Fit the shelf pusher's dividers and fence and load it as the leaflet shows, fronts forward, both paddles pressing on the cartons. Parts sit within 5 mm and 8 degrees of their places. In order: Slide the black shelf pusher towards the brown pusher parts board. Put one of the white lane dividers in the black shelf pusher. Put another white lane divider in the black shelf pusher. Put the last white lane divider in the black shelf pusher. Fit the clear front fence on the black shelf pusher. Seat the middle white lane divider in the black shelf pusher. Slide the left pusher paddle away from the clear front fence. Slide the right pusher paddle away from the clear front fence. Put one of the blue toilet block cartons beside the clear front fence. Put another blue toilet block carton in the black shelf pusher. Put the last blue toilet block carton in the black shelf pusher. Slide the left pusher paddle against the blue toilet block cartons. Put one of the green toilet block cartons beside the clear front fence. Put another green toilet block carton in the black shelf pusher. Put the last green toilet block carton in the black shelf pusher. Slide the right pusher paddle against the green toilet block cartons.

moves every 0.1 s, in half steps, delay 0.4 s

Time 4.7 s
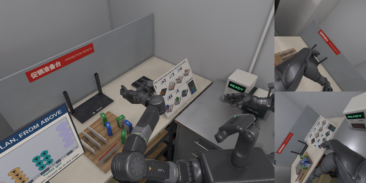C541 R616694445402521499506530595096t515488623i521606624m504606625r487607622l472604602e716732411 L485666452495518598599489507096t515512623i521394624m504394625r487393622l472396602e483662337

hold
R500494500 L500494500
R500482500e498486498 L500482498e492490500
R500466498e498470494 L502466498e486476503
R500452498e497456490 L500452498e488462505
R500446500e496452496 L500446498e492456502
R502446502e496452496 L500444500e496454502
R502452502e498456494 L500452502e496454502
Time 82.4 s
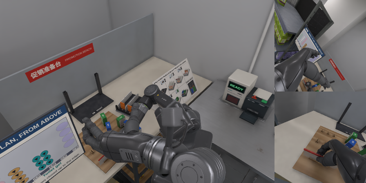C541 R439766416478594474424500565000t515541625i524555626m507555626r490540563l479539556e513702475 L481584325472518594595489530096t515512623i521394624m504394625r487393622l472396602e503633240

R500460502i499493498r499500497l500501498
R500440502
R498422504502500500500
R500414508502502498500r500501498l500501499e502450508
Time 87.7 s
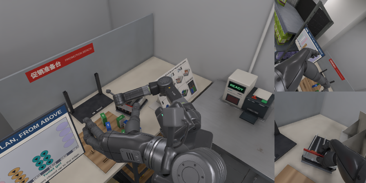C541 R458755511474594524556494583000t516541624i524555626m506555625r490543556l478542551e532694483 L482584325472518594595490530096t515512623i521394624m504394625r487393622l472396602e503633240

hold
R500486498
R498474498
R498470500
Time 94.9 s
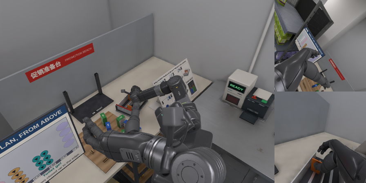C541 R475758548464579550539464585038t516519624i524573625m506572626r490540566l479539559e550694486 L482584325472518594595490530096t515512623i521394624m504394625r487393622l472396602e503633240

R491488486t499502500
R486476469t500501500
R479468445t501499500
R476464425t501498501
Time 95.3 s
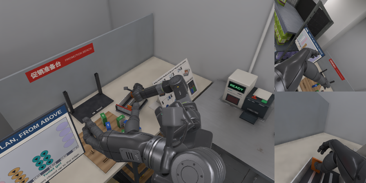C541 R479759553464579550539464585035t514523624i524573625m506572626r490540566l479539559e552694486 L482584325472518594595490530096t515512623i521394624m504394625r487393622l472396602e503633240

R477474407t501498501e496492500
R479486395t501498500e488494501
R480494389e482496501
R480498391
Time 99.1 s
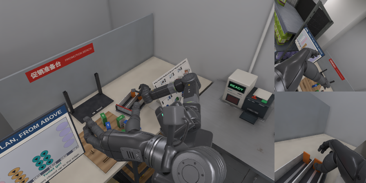C541 R487751536461581543518461590046t515517624i524577625m506578626r490540566l479539559e572690484 L482584326472518594595490530096t515512623i521394624m504394625r487393622l472396602e503633240

R433486411515436471500
R433490411517438471500e478494507
R435494413519440471500e470490510
R437496413519440471500
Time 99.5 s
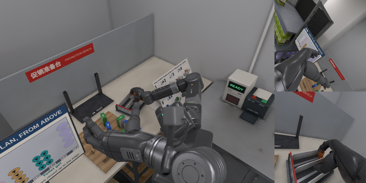C541 R474748517460587528470459586047t515516624i524577625m506578626r490540566l479539559e574689483 L482584326472518594595490530096t515512623i521394624m504394625r487393622l472396602e503633240

R437500413520440469500
R438502415520440469500
R438504417520440469500
R438504417520440467500e424474506 Le502500500
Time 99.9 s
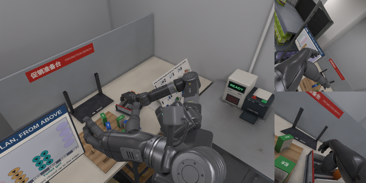C541 R461746499468592524430460559047t515516624i524577625m506578626r490540566l479539559e568688485 L482584325472518594595489530096t515512623i521394624m504394625r487393622l472396602e503633240

R438506415520440467500e412466501
R440506417518442469500e408460495
R444510423514448469500
R453508434513456473500
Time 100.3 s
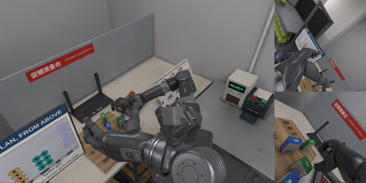C541 R450748482479594526405473519047t515516624i524577625m506578626r490540566l479539559e555685486 L482584325472518594595490530096t515512623i521394624m504394625r487393622l472396602e503633240

R463504450509466482500
R478504469505480488500
R491502488
R498500498500498500500
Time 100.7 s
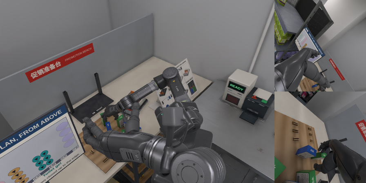C541 R439749467488594531402494480047t515516624i524577625m506578626r490540566l479539559e536677484 L481584325472518594595489530096t515512623i521394624m504394625r487393622l472396602e503633240

hold
R500500502500500500500
hold
hold
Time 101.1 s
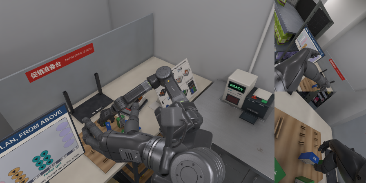C541 R436750463490594532404500471047t515516624i524577625m506578626r490540566l479539559e531675483 L481584325472518594595489530096t515512623i521394624m504394625r487393622l472396602e503633240

hold
hold
hold
hold
hold
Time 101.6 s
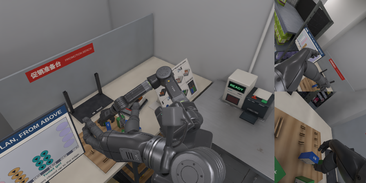C541 R436750463490594532404500471047t515516624i524577625m506578626r490540566l479539559e531675483 L481584325472518594595489530096t515512623i521394624m504394625r487393622l472396602e503633240

R498516504500498500500
R496532508
R495542510500498500500
R493542510500498500500
R494536508500496500500e486514497
R496528506e488506497
R496514502e494502498
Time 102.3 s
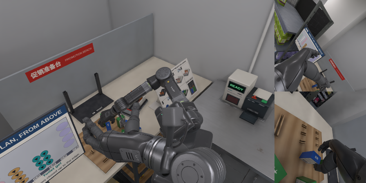C541 R436755464490594532404500470047t515516624i524577625m506578626r490540566l479539559e530678483 L481584325472518594595489530096t515512623i521394624m504394625r487393622l472396602e503633240

Re498506500
hold
Rt500503500i500497500m500497500
Rt500505500i500495500m500495500
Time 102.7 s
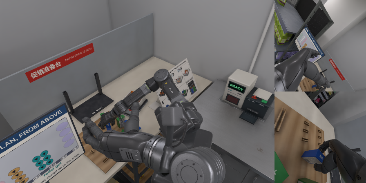C541 R435761465489594532405500469047t515516624i524577625m506578626r490540566l479539559e528680482 L481584325472518594595489530096t515512623i521394624m504394625r487393622l472396602e503633240

Rt500505500i500495500m500495500
Rt500505500i500495500m500494500
Rt500504500i500495500m500494500
Rt500504500i500495500m500494500
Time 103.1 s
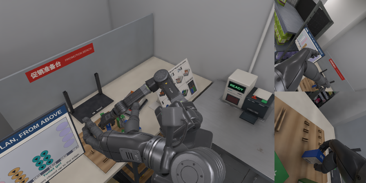C541 R435761465489594532405500469042t515518625i524575625m506576626r490540566l479539559e528680482 L481584325472518594595489530096t515512623i521394624m504394625r487393622l472396602e503633239

Rt500505500i500495500m500494500
Rt500505500i500495500m500494500
Rt500500499i500495500m500499500
Rt500504499i500499500m500498499
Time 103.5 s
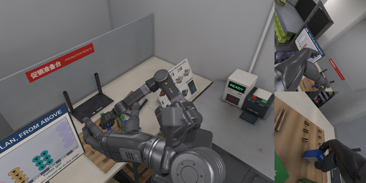C541 R435761465489594532405500469030t515523625i524569625m506568626r490540566l479539559e528680482 L481584325472518594595489530096t515512623i521394624m504394625r487393622l472396602e503633239

Rt500510498i499498499m500497498r500500498l500500499
Rt501515497i499496498m500495498r500500497l500500497
Rm500494498
Ri499494498r500500497l501500497
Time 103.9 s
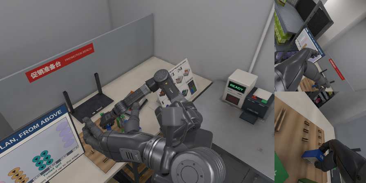C541 R435761465489594532405500469027t515523625i524565626m506566626r490540566l479539559e528680482 L481584325472518594595489530096t515512623i521394624m504394625r487393622l472396602e503633240

Rm500493497r500500497
Rl501501498
Rr500500497l500500498
hold
Rm499494498r500501497l500500498
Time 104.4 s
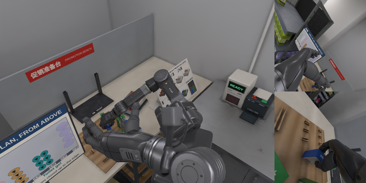C541 R435761465489594532405500469025t515525624i523566625m506566626r490540562l479539556e528680482 L481584325472518594595489530096t515512623i521394624m504394625r487393622l472396602e503633240

hold
R500490500
R500476500r499501498l500501499
R498456500
R498434500
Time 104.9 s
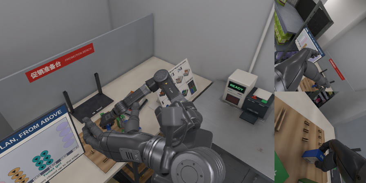C541 R435761465489594532405500469025t515525624i523566625m506566625r491541558l479540553e528680482 L481584325472518594595489530096t515512623i521394624m504394625r487393622l472396602e503633240

R500418506500498500500r500502499l500501499e520454499
R507412516500494500500
R516422537500486500500e548480508
R527442567500476498500e561506513
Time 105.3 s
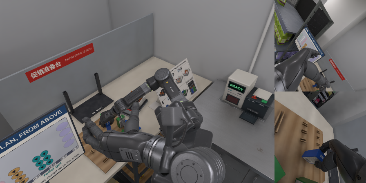C541 R435753465489594532405500469025t515525624i523566625m506566625r490542556l478541552e530677483 L481584325472518594595489530096t515512623i521394624m504394625r487393622l472396602e503633240

R537464590500468498500e567526515
R541478602500462500500e561542513
R543486604500462500500
R544492606500460500500
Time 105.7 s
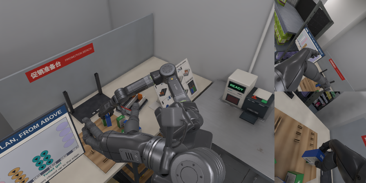C541 R438738472486594531408500460025t515525624i523566625m506566625r490543556l478542551e539672484 L481584325472518594595489530096t515512623i521394624m504394625r487393622l472396602e503633240

R542494606500460500500
R541500604500460500500
R539504600500460500500
R535506590500464500500e452510494
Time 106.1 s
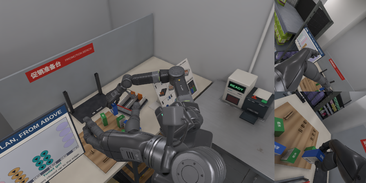C541 R447735494479594526422500438025t515525624i523566625m506566625r490543556l478542551e549680486 L482584326472518594595490530096t515512623i521394624m504394625r487393622l472396602e503633240

R528510571502472500500
R516518543502482500500
R507522520502492498500
hold
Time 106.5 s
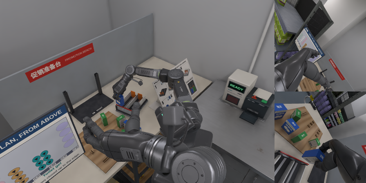C541 R455735514472594519441499419025t515525624i523566625m506565625r490543556l478542551e544684486 L482584326472518594595490530096t515512623i521394624m504394625r487393622l472396602e503633240

hold
hold
hold
R498498500
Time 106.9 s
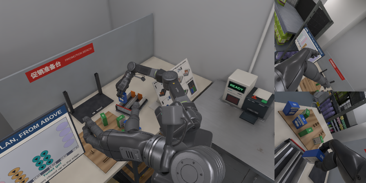C541 R458739520471594517448499415025t515525624i523566625m506566625r490543556l478542551e539686485 L481584326472518594595489530096t515512623i521394624m504394625r487393622l472396602e503633240

Rt500513497i500495499
R494504498500500498500
R486518497502502494500
R484534495502504494500
R488548497
R496556498
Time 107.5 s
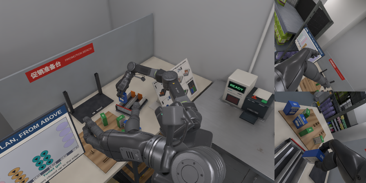C541 R458739520471594517448500415025t515525624i524566625m506566625r490543556l478542551e538686485 L481584326472518594595490530096t515512623i521394624m504394625r487393622l472396602e503633240

R498558500
R498550500
R496538500
R496524500
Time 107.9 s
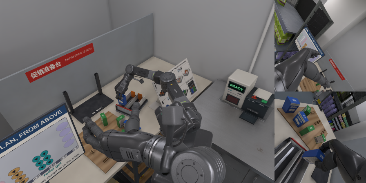C541 R456747519475595518446502416025t515525624i524566625m506566625r490543556l478542551e535689484 L481584326472518594595489530096t515512623i521394624m504394625r487393622l472396602e503633240

R496518498
R498512500
hold
hold
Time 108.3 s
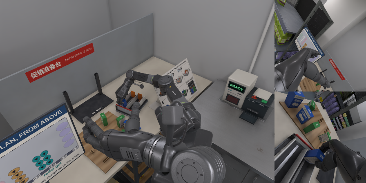C541 R455757520474595518446502416025t515525624i524566625m506566625r490543556l478542551e533694483 L481584326472518594595490530096t515512623i521394624m504394625r487393622l472396602e503633240

hold
R498502500t500510498m500495499
R498500500t500504500i500498500m500498500e496494500
R498498500500500500500t500499500i500501500m500501500e500492500
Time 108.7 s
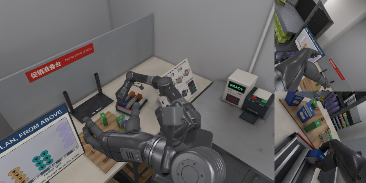C541 R455758520474595519446502416025t515525624i524566625m506565625r490543556l478542551e532695483 L482584325472518594595490530096t515512623i521394624m504394625r487393622l472396602e503633240

R498496500t500499500i500502500
R498482498t500499500i500503500m500502500
R500464496t500501500i500499500m500499500
R505446478500502496500t500499500i500502500m500502500
R510444453498506494500t500494500i500508500m500509500r500498502l500499502
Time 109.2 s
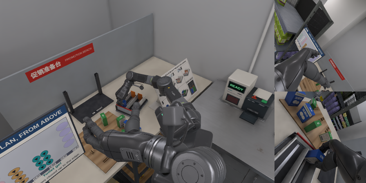C541 R455758520474595519446502416028t515523625i524566625m506566625r490543556l478542551e532694483 L482584325472518594595489530096t515512623i521394624m504394625r487393622l472396602e503633240

R516458425496508492500t500492499i500510500m500511500r500499504l500499503
R521476407493510488500t500494500r500498507l501497504e571472508
R523488397489512487500l501499505e560478507
R523494395487512487500i500501500r500500504e548488502
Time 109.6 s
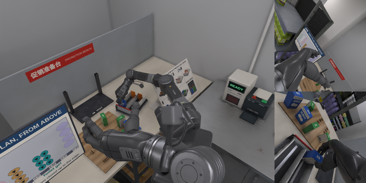C541 R456750517475595519445502416030t515522625i524568625m506568625r490543556l478542551e539688485 L481584326472518594595489530096t515512623i521394624m504394625r487393622l472396602e503633240

R521502395481512481500r500500502l500500503e530496498
R519504399475512477500r500500502e512496497
R517510407470510471500l500500502e494496498
R516510417470510471500r500500502e484500501
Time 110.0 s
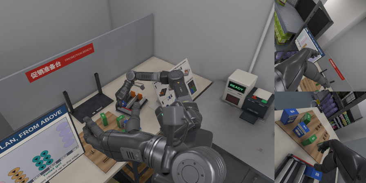C541 R461746498484598515439503421047t515515625i524577625m506578626r490541563l479539556e552684486 L482584325472518594595490530096t515512623i521394624m504394625r487393622l472396602e503633240

R509508437475506475500r500499501e480500499
R508506456481506481500
R503504476489502489500
hold
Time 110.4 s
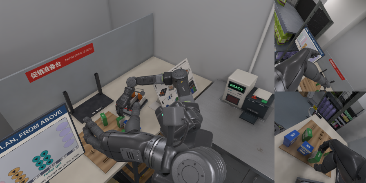C541 R466747478501600500433500425047t515515625i524577625m506578626r490541565l478539559e552684486 L482584325472518594595490530096t515512623i521394624m504394625r487393622l472396602e503633240

hold
hold
R498514496500504500500
R496532492500506500500
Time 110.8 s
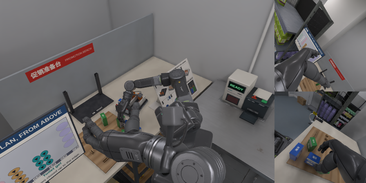C541 R468749469512599488431500428047t515515625i524577625m506578626r490540566l478539559e550684486 L481584325472518594595489530096t515512623i521394624m504394625r487393622l472396602e503633240

R498544492
R500544496
R500538498
R500530498
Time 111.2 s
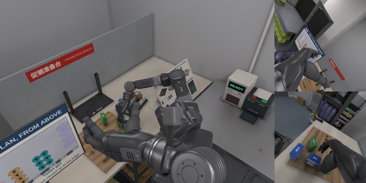C541 R468752469512598488430500429047t515515625i524577625m506578626r490540566l478539559e550685486 L482584325472518594595490530096t515512623i521394624m504394625r487393622l472396602e503633240

R498516498
hold
hold
R498498500t500504500i500497500m500497500
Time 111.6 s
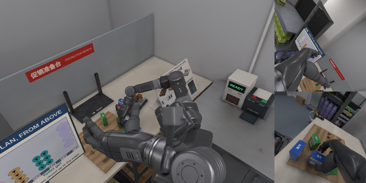C541 R468760468512598488429500429047t515515625i524577625m506578626r490540566l478539559e549687486 L482584325472518594595489530096t515512623i521394624m504394625r487393622l472396602e503633240

Rt500506500i500495500m500495500
Ri500495500m500495500
Rt500506500i500495500m500495500
Rt500505500i500495500m500495500
Rt500506500i500495500m500495500
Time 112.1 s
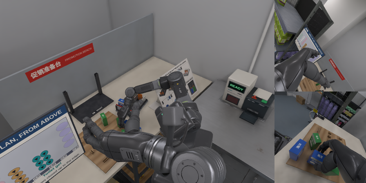C541 R468760468512599488429500429042t515518625i524575625m506575626r490540566l478539559e549688486 L482584325472518594595489530096t515512623i521394624m504394625r487393622l472396602e503633240

Rt500506499i500495500m500495500
Rt500504500i500495500m500495500
Rt500503499i500499499m500499499
Rt501508498i499498499m500498499r500500499
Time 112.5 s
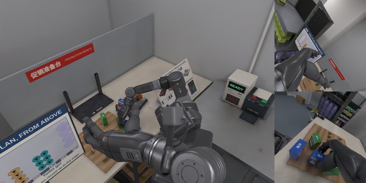C541 R468760468512599488429500429029t515524625i524568625m506569626r490540566l478539559e549688486 L482584325472518594595490530096t515512623i521394624m504394625r487393622l472396602e503633240

Rt501513497i499497499m500497498r500500497l501500497
Rt501514497i499494499m500494498
Rt501512497r500500497
Rr500500497l501500498
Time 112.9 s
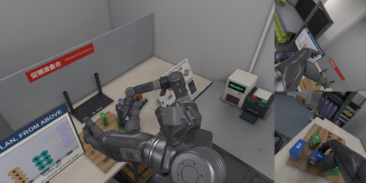C541 R468760468512599488429500429027t515525625i524567625m506568625r490540566l478539559e549688486 L482584325472518594595489530096t515512623i521394624m504394625r487393622l472396602e503633240

Rl501500498
Rr500500497l500500498
Rr500500497l500500498
hold
Rr500501498l500501498
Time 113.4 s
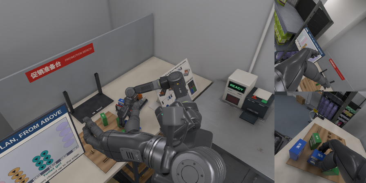C541 R468760468512599488429500429025t515527624i524567625m506568625r490540561l479539555e549688486 L482584325472518594595489530096t515512623i521394624m504394625r487393622l472396602e503633240

hold
R498490500
R498476500r499501499l500501499
R498456500
R498434500e512476499 Le500502500
R498416502500502500500r500501499l500501499e516470499
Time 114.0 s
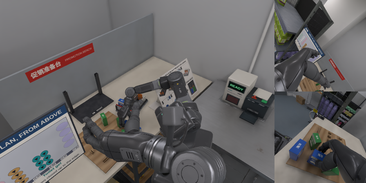C541 R468760468512599488429500429025t515527624i524567625m506568625r490541558l479540552e549688486 L482584325472518594595489530096t515512623i521394624m504394625r487393622l472396602e503633240

R498410504500508500500e518470499
R499416516500522498500
R498430534500542498500
R496450548498560500500
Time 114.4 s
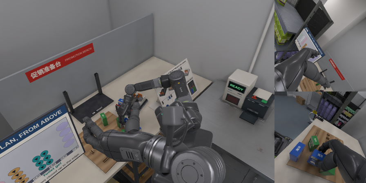C541 R468750468512599488429500429025t515527624i524567625m506568625r490541557l478541552e551683486 L481584326472518594595490530096t515512623i521394624m504394625r487393622l472396602e503633240

R497470552498566500500
R497484554500568500500
R497488554500568500500
R497490552500568500500
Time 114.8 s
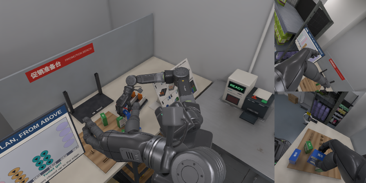C541 R468735473509599486416500446025t515527624i524567625m506568625r490542556l478542551e559680486 L481584325472518594595489530096t515512623i521394624m504394625r487393622l472396602e503633240

R497490552500568500500
R497492550500568500500
R497492552500568498500
R495492552500570498500
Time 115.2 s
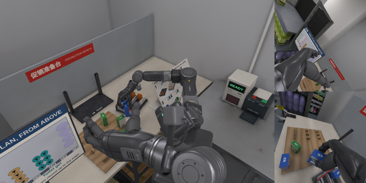C541 R468731484501598482400500490025t515527624i524567625m506568625r490542556l478542551e567681485 L482584326472518594595490530096t515512623i521394624m504394625r487393622l472396602e503633240

R495494550500570500500e498490498
R494496548502568500500
R497496550502568500500
R497498550500568498500
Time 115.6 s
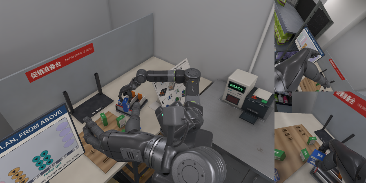C541 R467730495493598483407500538025t515527624i524567625m506568625r490542556l478542551e570682484 L482584325472518594595490530096t515512623i521394624m504394625r487393622l472396602e503633240

R497498552500570500500
R495500550500570500500
R495502550500570498500
R495502550500568498500e438480503
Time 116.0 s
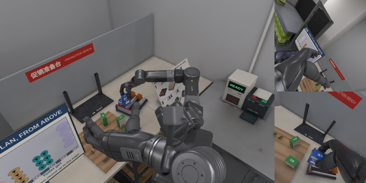C541 R467729505486598489435500576025t515527624i524567625m506568625r490542556l478542551e567680485 L482584326472518594595490530096t515512623i521394624m504394625r487393622l472396602e503633240

R495502550500568498500e432480502
R495502550502568500500e432480498
R494504548500568500500
R494504546500566498500
